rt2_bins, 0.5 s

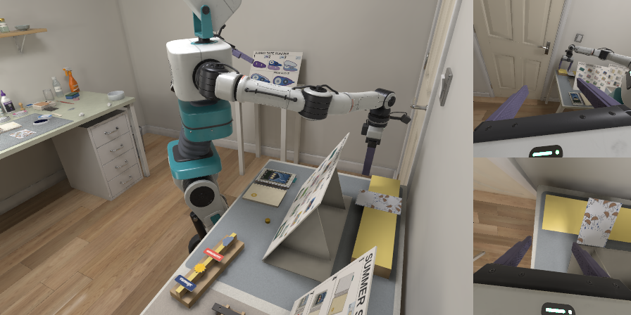R 591 -336 104, -2 2 -100, -68 -73 0, 106. L 314 314 416, 55 -76 -35, -66 -65 37, 128. Base. Camera -113 -1149 704, 20 85 -49, 96 -26 -6

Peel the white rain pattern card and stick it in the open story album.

0 77 62 124 128 128 126 44 128 128 128 128 128 128 0 128 128 128
